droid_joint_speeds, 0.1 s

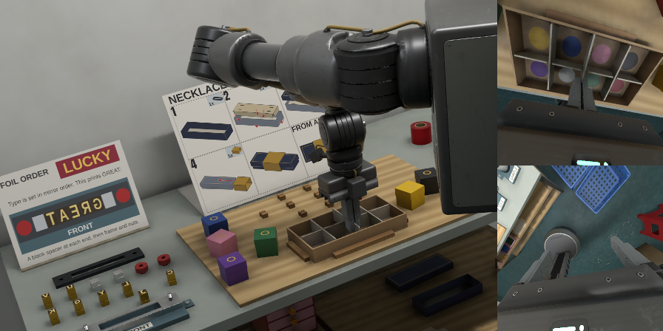R joints -31 134 41 114 -73 33 147, 445 -388 381, 0 0 -100, 0 -100 0, 110. L joints 88 52 -121 124 -63 -19 11, 374 340 46, 0 0 -100, 56 -83 0, 2. Torso joints 779. Base. Camera -1021 213 832, 89 20 -41, 15 -98 -16

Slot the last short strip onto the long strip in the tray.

[0.00, 0.00, 0.00, 0.00, 0.00, 0.00, 0.00, 0.00, -0.08, -0.02, -0.01, -0.07, 0.06, -0.05, -0.06, 1.00, 0.000, 0.000, 0.000, 0.00]
